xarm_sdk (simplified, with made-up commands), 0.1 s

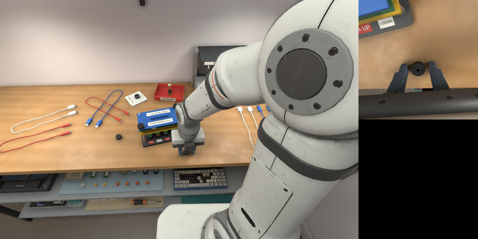R 342 115 14, 1 0 -100, 10 -100 0, 37. Base. Camera 2 149 582, 67 -1 -74, -1 -100 0
arm.set_servo_cartesian([342.5, 115.4, 14.4, -179.8, -0.5, 5.6])
arm.set_gripper_position(289)
base.move(0.0, 0.0, 0.0)

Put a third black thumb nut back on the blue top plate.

arm.set_servo_cartesian([342.4, 115.3, 14.2, -179.8, -0.5, 5.6])
arm.set_gripper_position(142)
